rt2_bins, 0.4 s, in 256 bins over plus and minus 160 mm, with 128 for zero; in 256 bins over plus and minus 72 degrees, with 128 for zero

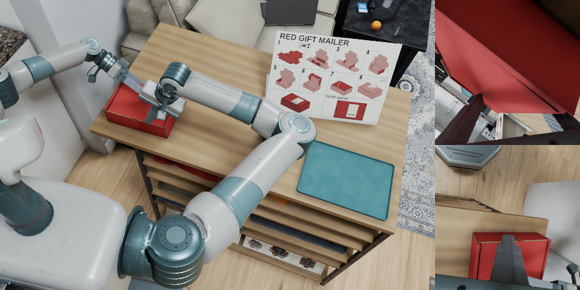R 539 -4 1012, 5 42 -91, 9 90 42, 0. L 707 57 918, -13 -82 -56, 73 30 -62, 90. Base. Camera -106 -340 2003, 51 9 -85, 21 -98 3

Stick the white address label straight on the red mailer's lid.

0 128 128 128 128 128 128 255 132 127 178 128 128 128 77 128 128 128
